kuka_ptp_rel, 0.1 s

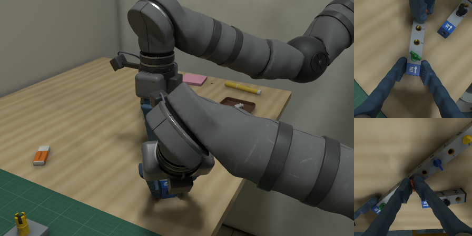R joints 46 -17 -1 66 108 148 157, 628 -86 844, 0 0 -100, -49 -87 0, 4. L joints 45 13 -35 68 95 -101 -29, 624 24 820, 2 -59 -81, -100 -4 0, 24. Camera 686 507 1207, -14 -88 -46, -99 15 1

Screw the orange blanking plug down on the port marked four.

R: PTP_REL {A1 0.00, A2 0.20, A3 -0.33, A4 -0.01, A5 0.32, A6 0.11, A7 0.14}
R: GRIP(27.2)
L: GRIP(0.0)
